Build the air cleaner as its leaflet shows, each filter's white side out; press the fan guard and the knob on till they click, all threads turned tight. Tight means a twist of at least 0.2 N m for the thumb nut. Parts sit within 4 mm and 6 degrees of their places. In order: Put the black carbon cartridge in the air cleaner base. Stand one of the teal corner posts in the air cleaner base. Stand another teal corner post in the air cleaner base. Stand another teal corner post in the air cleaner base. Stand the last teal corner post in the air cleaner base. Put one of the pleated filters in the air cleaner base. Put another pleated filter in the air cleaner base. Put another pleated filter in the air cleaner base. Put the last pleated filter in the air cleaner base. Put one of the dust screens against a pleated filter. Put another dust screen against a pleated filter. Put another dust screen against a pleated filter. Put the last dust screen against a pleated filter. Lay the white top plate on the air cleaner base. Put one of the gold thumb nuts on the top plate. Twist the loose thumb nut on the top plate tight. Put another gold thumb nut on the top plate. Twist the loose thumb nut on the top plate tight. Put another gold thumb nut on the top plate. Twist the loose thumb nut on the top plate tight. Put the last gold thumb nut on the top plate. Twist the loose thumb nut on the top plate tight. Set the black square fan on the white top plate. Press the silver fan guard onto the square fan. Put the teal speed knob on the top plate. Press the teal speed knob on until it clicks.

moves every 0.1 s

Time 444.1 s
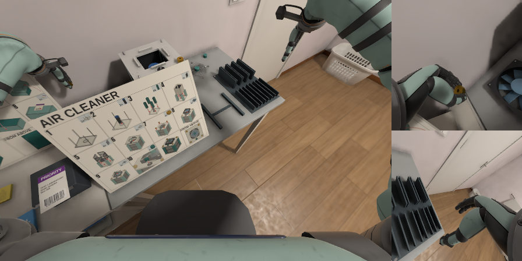C560 R580568370500600496554503584068t512498604i518580605m503580605e609544292 L375591356500600501555501417017t512476604i517447605m504445605e374561264 E500552

L526481468
L527488460
L523491454e487481469
L515492450e488473464
L505493449e490469459
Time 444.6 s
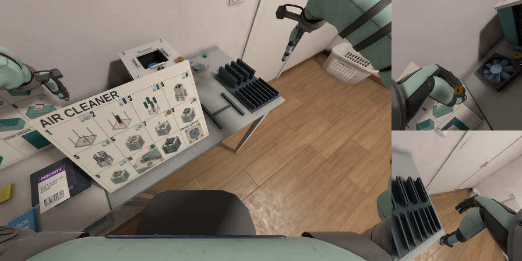C560 R580568370499600496554504584068t512498604i518580605m503580605e609544292 L386586336499600501555501417017t512476604i517447605m504445605e367549248 E500552

L495493451e493488456
L486494453e496514456
L475495455e499529454
L471499460e503535458
L473503469e506527469
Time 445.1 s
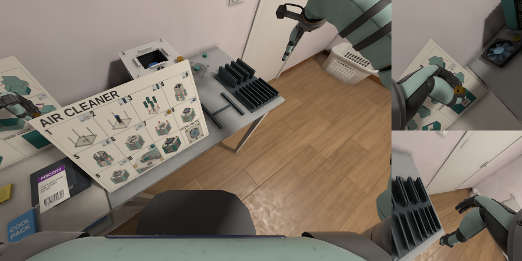C560 R580568370499600496554503584068t512498604i518580605m503580605e609544292 L375584310501600501555501416017t512476604i517447605m504445605e366557223 E500552

L480508477
L489510486
L496508494
L499504498t502485496i500508498
hold
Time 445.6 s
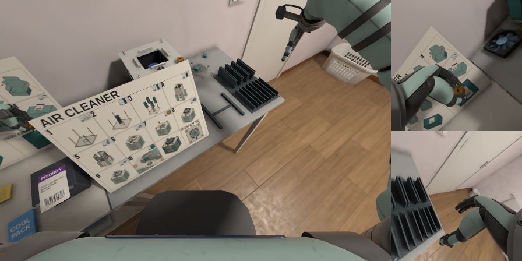C560 R580568370500600496554503584068t512498604i518580605m503580605e608544292 L371588306500600500555500416017t512476604i517447605m504445605e368564216 E500552

hold
hold
R501496498 L501496498
R501491498501500500500e499491498 L501491498e498485499
R500484498e498483497 L501485499501500500500e497472497
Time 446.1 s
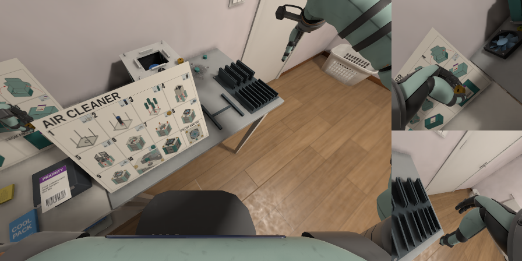C560 R580568371500600497554503584068t512498604i518580605m503580605e608545293 L371588307500600500555500417017t512475604i518446605m504445605e367564216 E500552

R500478497e496478497 L501479498e497466497
R501475497e495477497 L500475497e497466499
R501472498e494475497 L500472498e497464500
R500475499e494476497 L501474499e497466500
R501477500e495477498 L501476500e498468501
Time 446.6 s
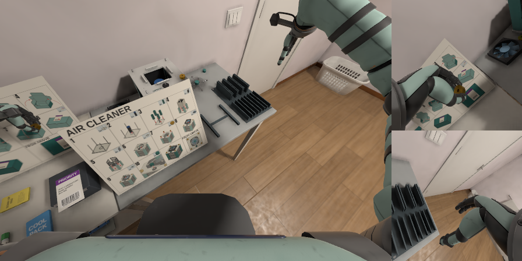C557 R580567376500600497554503584068t512498604i518580605m503580605e606543297 L371588312500600501555501416017t512475604i518446605m504445605e366557220 E500552

R501482499e496482498 L500480500e499475501
R501482499e496483498 L501481499t503486496i500509497m500506498e499477500
R501482499e496483498 L501482499e499476500
R500483499e496484498 L501483499e499477500
R501483499e496483498 L501482499e499477501
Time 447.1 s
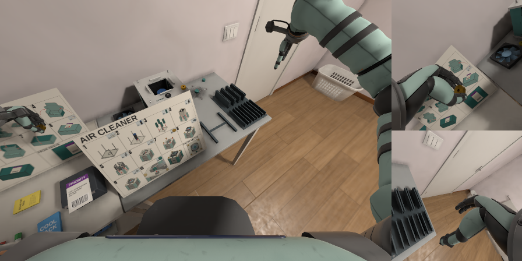C555 R580568381500600497554503584068t512498604i518580605m503580605e604544300 L371589317500600501555501417017t513476604i518447605m503445605e365555225 E500552

R501481499e496482498 L501480499e499475501
R500480499e496482499 L501479499e500475500
R501484499e496485499 L501482499e499479501
R501483499e496484499 L501482499e500477501
R501480499e496481499 L500479499e499472501
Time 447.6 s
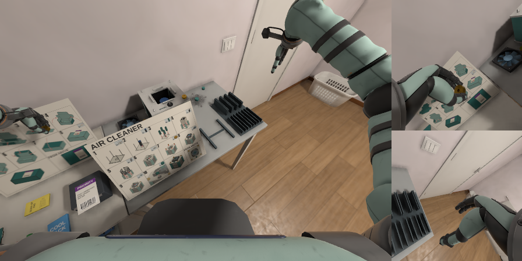C553 R580570385500600497554503584068t512498604i518580605m503580605e602546303 L371590321500600501555501416017t513476604i518447605m503445605e365553228 E500552

R501481499e496482499 L500480498e500473501
R501482499e496483499 L501480498e500474501
R501484499500500500500e496483499 L501483499500500500500e500473502
R501491499e497490500 L501489499e500480502
Le500490502
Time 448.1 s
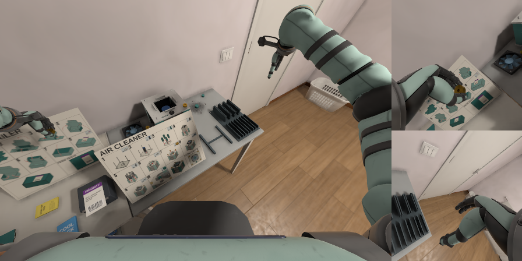C552 R580573388500600497554503584068t512498604i518580605m503580605e601547305 L371594324500600500555500417017t513476604i518447605m503445605e365550231 E500552

hold
hold
hold
Lt500486495i499509497
L502498499
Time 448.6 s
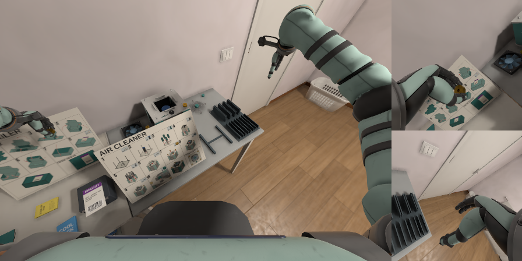C552 R580573388500600497554503584068t512498604i518580605m503580605e601547304 L371593323500600500555500417017t513476604i518447605m503445605e365550231 E500552

L508500503
L517502509
L529505517e501483530
L537508522e501502537
Re499499501 L541509525500500500500e503529542
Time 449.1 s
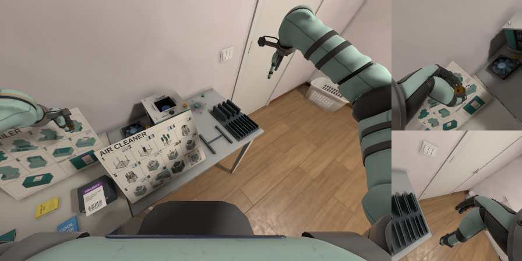C552 R580573388500600497554503584068t512498604i518580605m503580605e601547305 L384598332500600500555500417017t512476604i518447605m503445605e365547242 E500552

L545510527
L546511527
L546510527
L546510527
L547510527
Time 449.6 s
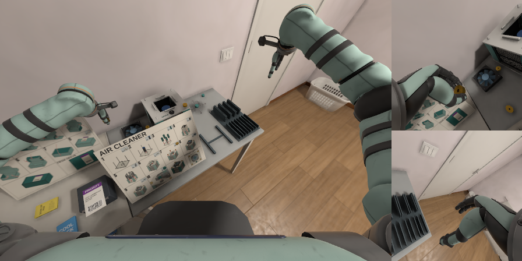C552 R580573388500600497554503584068t512498604i518580605m503580605e601547304 L409605348500600500555500417017t512476604i518447605m503445605e373567268 E500552

L546510526
L545511526
L545511526
L544511526
L544512526
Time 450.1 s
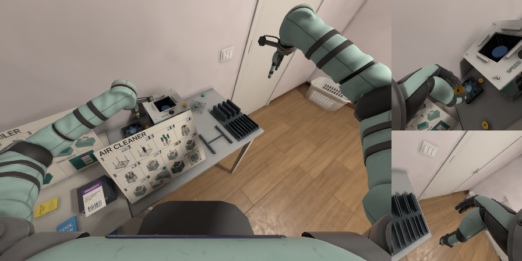C552 R580573387500600497554503584068t512498604i518580605m503580605e601547304 L431611362500600499555500417017t512476604i518447605m503445605e392578289 E500552

L543512526
L536514521
L526517515
L513515507
L503510501
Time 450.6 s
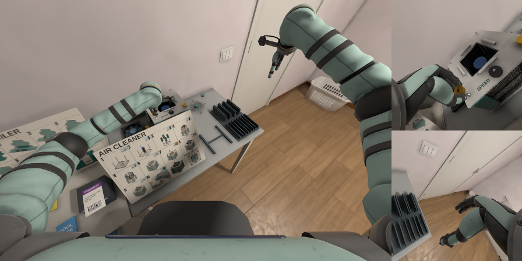C552 R580573387499600497554503584068t512498604i518580605m503580605e600547304 L448620372499600500555500417017t512476604i518447605m503445605e408582299 E500552

L498505498
L498501498
Lt502486496
hold
hold
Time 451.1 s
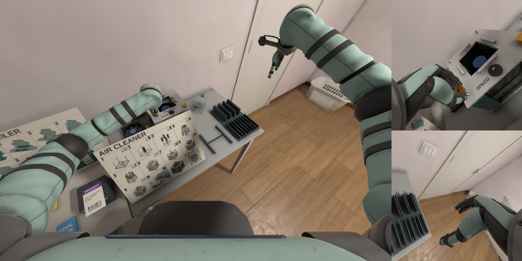C552 R580573387499600497554503584068t512498604i518580605m503580605e601547304 L448621372500600500555500417017t513476604i518447605m503445605e409582299 E500552

hold
hold
L498499498
hold
hold
hold
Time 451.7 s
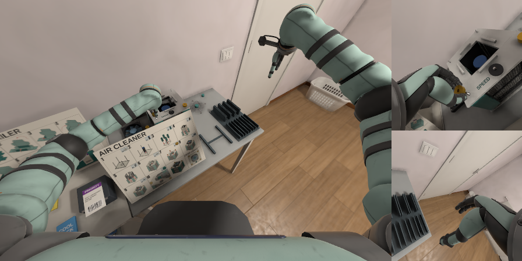C552 R580573387499600497554503584068t512498604i518580605m503580605e601547304 L448621372500600500555500417017t513476604i518447605m503445605e408583298 E500552

Lt503486496i499509497
L500498499
hold
Lt501486496
Lt500486496
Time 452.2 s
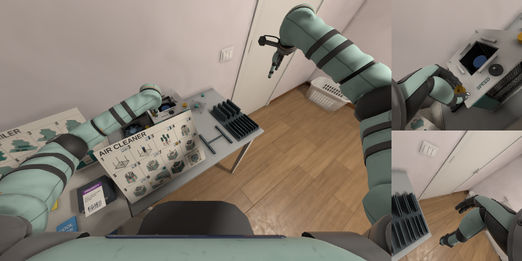C552 R580573387499600497554503584068t512498604i518580605m503580605e601547304 L448621372500600500555500417017t514476604i518447605m503446605e408583298 E500552

Lt499485496
hold
hold
hold
L500500499
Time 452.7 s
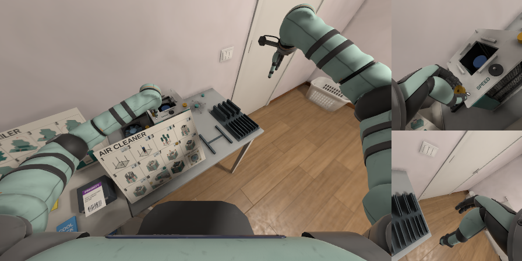C552 R580573387499600497554503584068t512498604i518580605m503580605e601547304 L448621372500600500555500417017t512476604i518447605m503445605e408583298 E500552

L500501499
L500503499
L500505499
L500506499
L500505499
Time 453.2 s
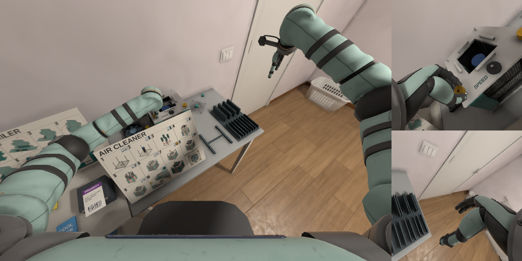C552 R580573387499600497554503584068t512498604i518580605m503580605e601547304 L448624372500600500555500417017t512476604i518447605m503445605e409584298 E500552

L500504499
L500503499
L500502499
hold
hold
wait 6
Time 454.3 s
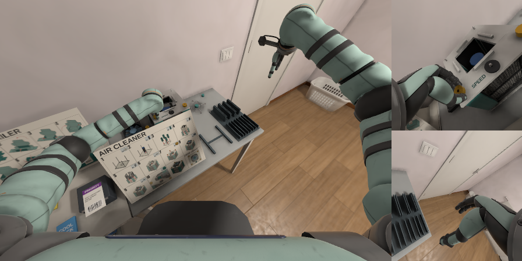C552 R580573387499600497554503584068t512498604i518580605m503580605e601547304 L448626373500600500555500417017t512476604i518447605m503445605e409584298 E500552

L499499498500515500500
L500499498500530500500
L499499498500539500500
L499499497500545500500
L499499497500547500500
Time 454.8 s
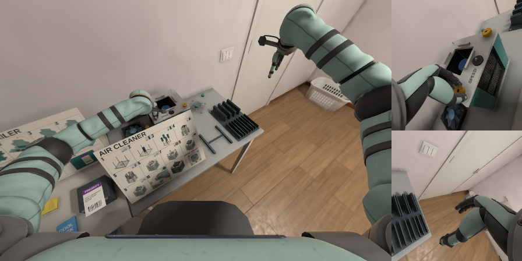C552 R580573387499600497554503584068t512498604i518580605m503580605e601547304 L448626372499600500512500401017t513476604i517447605m503445605e399580294 E500552

L499499498500547499500
L499499498500547499500
L499499498500546499500
L498499498500546499500
L498499499500547500500
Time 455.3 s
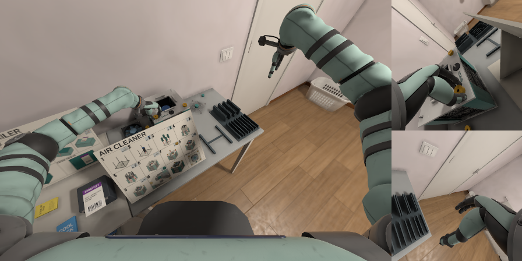C552 R580573387499600497554503584068t512498604i518580605m503580605e601547304 L448626372499600500425499434017t513475604i517446605m503445605e395575294 E500552

L499499499500547500500
L499498499500546499500
L499498499500542499500
L499499499500535500500
L500498499500521500500
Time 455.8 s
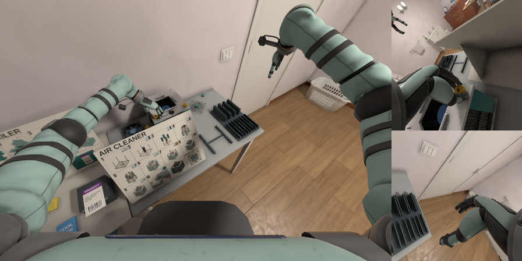C552 R580573387500600497554503584068t512498604i518580605m503580605e601547304 L447626372501600501400500508017t514475604i518446605m503445605e412573305 E500552

L500498498500508501500
hold
hold
L500499499t501489497i500507498m500504499
Lt500496499i500503499m500501499
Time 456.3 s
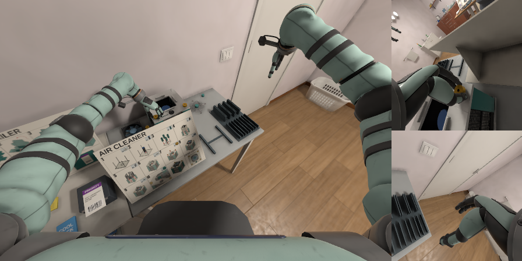C552 R580573387499600497554503584068t512498604i518580605m503580605e601547304 L447626372500600501401500515017t514475604i518446605m503445605e415572307 E500552

L500498500t500501500i500499500m500499500
L500498500500497500500i500499500m500499500
L500498500500484500500t499502500i500498500m500498500
L500499499500469500500t499502500i500498500m500497500
L499499498500458499500t499506500i499495500m500494500
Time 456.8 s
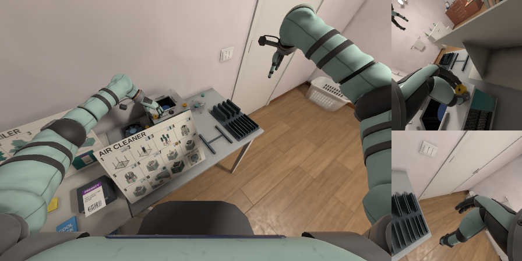C552 R580573387499600497554503584068t512498604i518580605m503580605e601547304 L447626372499600500400499490023t514479605i518443605m503443605e408574302 E500552

L499498498501451499500t499506500i499494500
L500498498501449499500t499504500i500496500
L501498498501449499500
L502498499501450499500
L502498499501450500500
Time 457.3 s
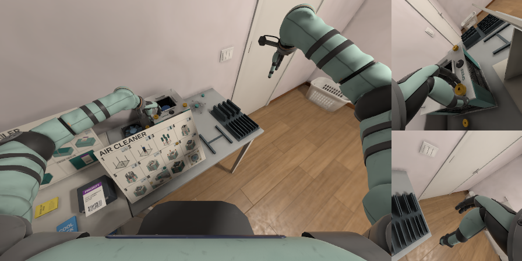C552 R580573387500600497554503584068t512498604i518580605m503580605e601547304 L448626372499600499450499414033t513484605i518438605m503438605e394573293 E500552

L501499499500449500500
L500498500501448500500
L500498500501449501500
L500498499500449501500
L500498499500449501500
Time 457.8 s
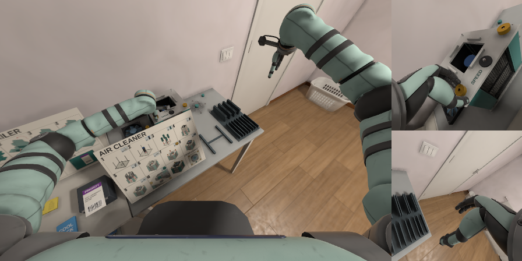C552 R580573387500600497554503584068t512498604i518580605m503580605e601547304 L448626372501600499543499410033t513484605i518438605m503438605e404580297 E500552

L500498499500450502500
L501498499500454502500
L501499498500462502500e540502513
L500499498500478502500
L499498498499492501500
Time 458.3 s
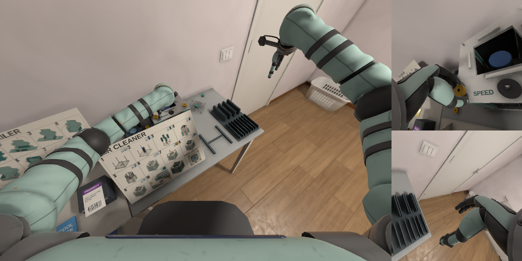C552 R580573387499600497554503584068t512498604i518580605m503580605e600547304 L447626372500600500592500460033t513484605i518438605m503438605e423583304 E500552

hold
hold
Lt500496500i500502500m500502501
Lt500493500i500505500m500504501
Lm500504500
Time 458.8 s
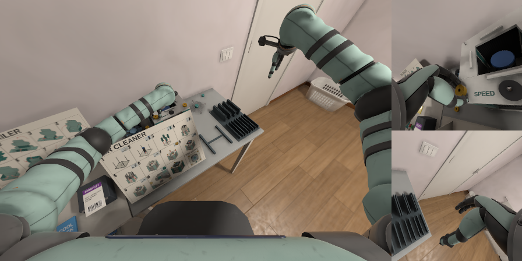C552 R580573387499600497554503584068t512498604i518580605m503580605e601547304 L447626372500600499593500463028t513481605i518440605m503440606e424583304 E500552

Lt500495500i500505500m500506500
Lt499500500i500505500m500506500
Lt500498499i500501500m500500499
Lt501492498i500503499m500500499
Lt501486496i500506498m500502499
Lt501485496i500507498m500503499
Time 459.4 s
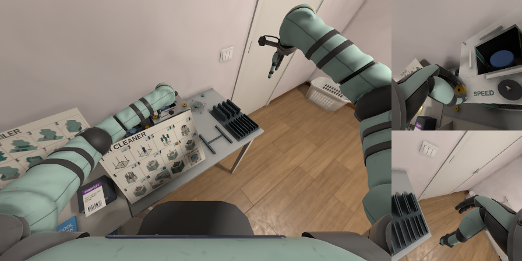C552 R580573387499600497554503584068t512498604i518580605m503580605e601547304 L448626372500600499593500463019t513477604i518445605m503445605e424583304 E500552

Lt502484495i499508497m500503499
L499498498501502500500t502483495i499510497
L499498498501515500500t502482494i499511497m500504499
L498498499500530500500
L498498499500541499500t502481494i500513496m501505498
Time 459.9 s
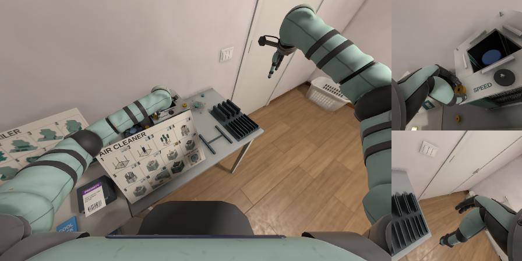C552 R580573387499600497554503584068t512498604i518580605m503580605e600547304 L448626372499600500577500437017t513476604i517445605m503446604e417583302 E500552

L498499499500547499500
L498499499500549500500
L499499499500549500500
L500499499499549499500e470484488
L499499499499549499500
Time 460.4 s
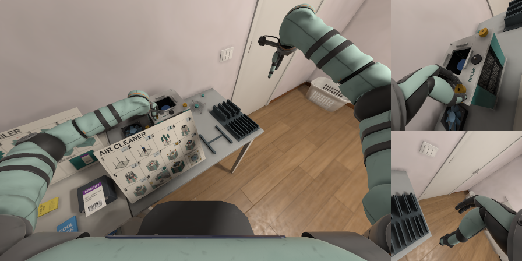C552 R580573387499600497554503584068t512498604i518580605m503580605e601547304 L448626372499600499496499400017t513475604i518445605m504446604e398577295 E500552

L499499499500549499500
L500499499500550499500
L500498499500549499500
L499498499500548499500
L500499499500549499500
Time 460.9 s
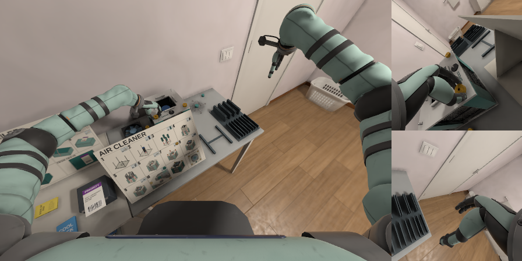C552 R580573387500600497554503584068t512498604i518580605m503580605e601547304 L447626372498600500418499443017t513475604i519444605m504446604e395572295 E500552

L500498499500549499500
L500498499500544499500
L501499499500537499500
L501498498500522500500
hold
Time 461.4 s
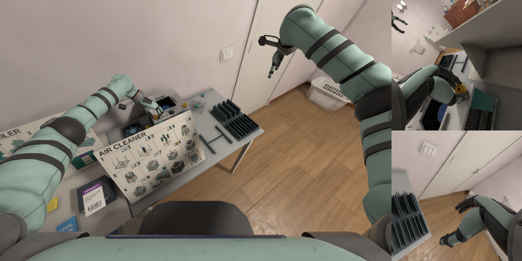C552 R580573387499600497554503584068t512498604i518580605m503580605e601547304 L447626372500600501400500503017t513475604i518444605m504446604e410572304 E500552

hold
Lt501486496i499510497m500504499
Lt500495499i500503499m500501500
Lt500501500i500499500m500499500
Lt500501500i500499500
Lt500501500i500498500m500498500
Lt500501500i500498500m500497500
Lt500506500i500494500m500494500
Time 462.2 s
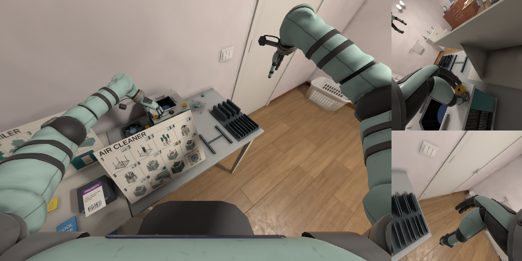C552 R580573387499600497554503584068t512498604i518580605m503580605e601546304 L448626372500600500400500502023t513478605i518442605m504443604e411572305 E500552

Lt500507499i500496500
Lt500505500
Li499499500m500498501
hold
hold
L500498498500498500500
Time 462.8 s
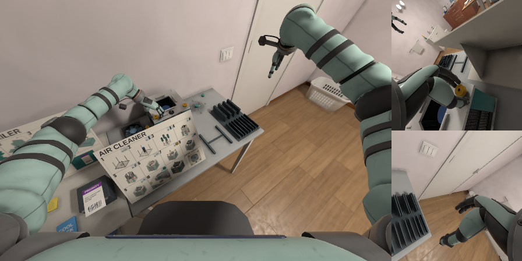C552 R580573387499600497554503584068t512498604i518580605m503580605e601547304 L448626372500600500400500502034t513484605i518438605m504437605e411572305 E500552

L500498498500485500500
L499498499500470500500
L499498499500459500500
L499498498501453499500
L500498498501451499500
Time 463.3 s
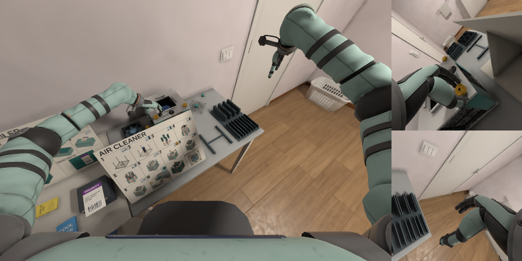C552 R580573387499600497554503584068t512498604i518580605m503580605e601547304 L447626372499600499421499439034t513484605i517437605m504437605e397573296 E500552

L501499498501452499500
L501498499501452500500
L501498499501452500500
L501498500501451500500
L501498500501450500500
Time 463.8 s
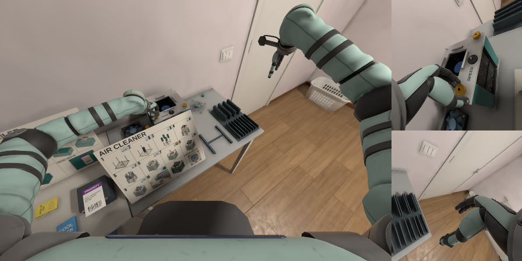C552 R580573387499600497554503584068t512498604i518580605m503580605e601547304 L447626372500600499492499400034t513484605i517437605m504437605e395572295 E500552

L500498499501451501500
L500498499500451501500
L500498499500451501500
L500498499500452501500
L501498499500456502500
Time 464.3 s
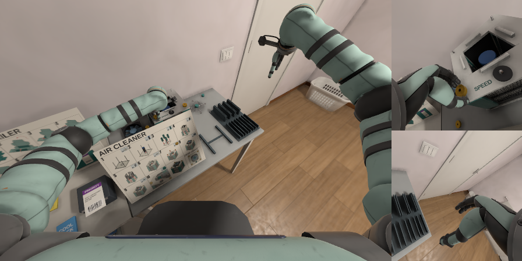C552 R580573387500600497554503584068t512498604i518580605m503580605e601547304 L447626372501600500580499440034t513484605i517437605m504437605e412579302 E500552

L501498498499464502500e537500513
L500499498499479501500
L500498498500493501500
hold
hold
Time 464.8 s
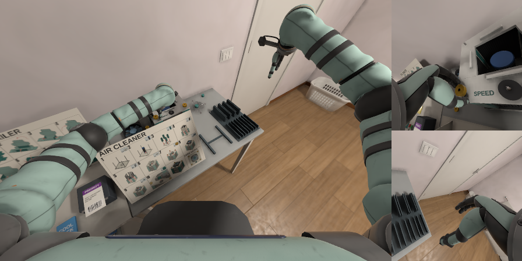C552 R580573387499600497554503584068t512498604i518580605m503580605e601547304 L448626372500600500593500463034t513484605i517437605m504437605e422579305 E500552

Lt500496500i500502500m500503500
Lt500494500i500504500m500505500
Lt500494500i500504500m500505500
Lt500494500i500504500m500505500
Lt500495500i500504500m500505500
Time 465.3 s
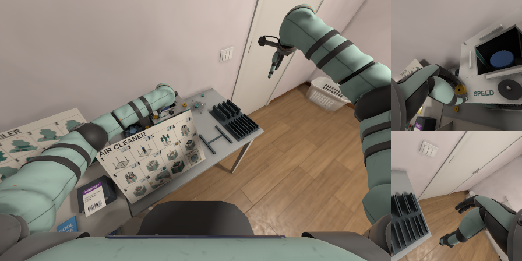C552 R580573387499600497554503584068t512498604i518580605m503580605e601547304 L448626372500600500593500463022t513478605i517442605m504444606e422579305 E500552

Li500504500
Lt500496499i500502500m500502499
Lt501488496i500506498m500504498
Lt501481493i500511496m500506497
Lt501480493i500511496
L499499498500502500500t501480493i499512496m500508497
L499499498500515500500
L499499499500530500500i499511497
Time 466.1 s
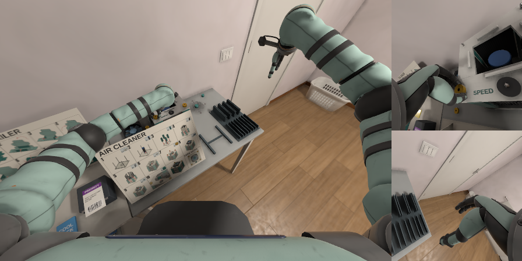C552 R580573387499600497554503584068t512498604i518580605m503580605e600547304 L448627372500600500589500454017t514475604i518445605m503445605e419580304 E500552

L499499498500541499500
L498499498500546499500
L498499499500549500500
L499499499500549500500e466486486
L499499499500549499500
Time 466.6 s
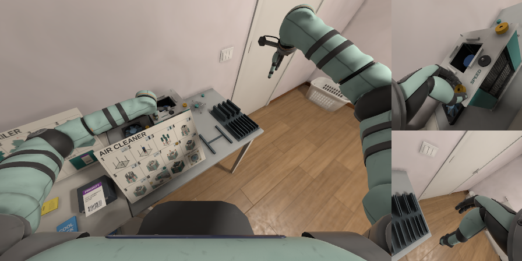C552 R580573387499600497554503584068t512498604i518580605m503580605e601547304 L448627372499600500524500403017t514475604i518445605m503446605e400575297 E500552

L499499499500550499500
L499499498500549499500
L499499499500549499500
L499499499500549499500t499482493i499512496
L499499499500549499500
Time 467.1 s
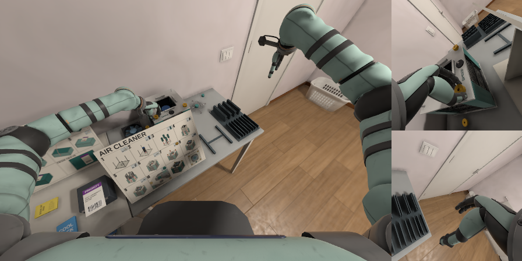C552 R580573387499600497554503584068t512498604i518580605m503580605e601547304 L448627372499600499443499418017t515475604i518445605m503445605e393569294 E500552

L499499500500549499500
L500498500500548499500
L500498499500544499500
L500499499500537499500t498482494
L501499499500522500500
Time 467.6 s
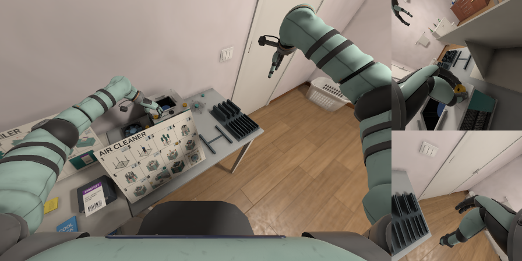C552 R580573387500600497554503584068t512498604i518580605m503580605e601547304 L447627372500600500401500490017t514475604i517445605m503446605e408572304 E500552

L501498499
hold
hold
Lt498485495i500508497m501505498
Lt499495499i500503500m500502500
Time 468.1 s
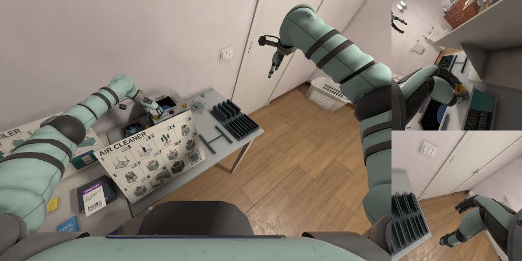C552 R580573387500600497554503584068t512498604i518580605m503580605e601547304 L448627372500600500400500502017t514475604i517445605m503446605e411571305 E500552

Lt500501500i500499500m500499500
Lt500501500i500499500m500499500
Lt500501500i500498500m500498500
Lt500502500i500498500m500497500
Lt499506500i500494500m500494500
Lt498507500m500494500
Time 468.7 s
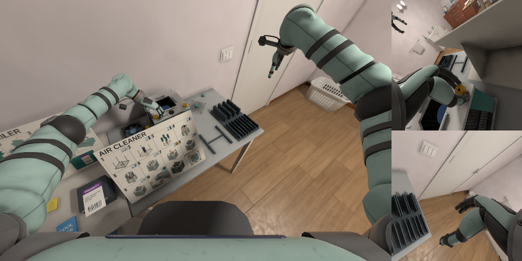C552 R580573387499600497554503584068t512498604i518580605m503580605e601547304 L448627372500600500400500502028t514481605i518440605m503440605e411571305 E500552

L500498498t499505500i500497500
Lt499502500m501498500
hold
hold
L500498498500498500500
L500498498500485500500
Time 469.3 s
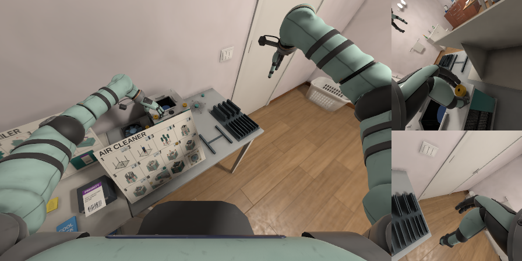C552 R580573387499600497554503584068t512498604i518580605m503580605e601547304 L448626372500600500400500498034t513484605i518438605m504437605e410571304 E500552

L500498499500470500500
L499499498501460500500
L499499498501454500500
L500498498501451499500
L500498498501451499500
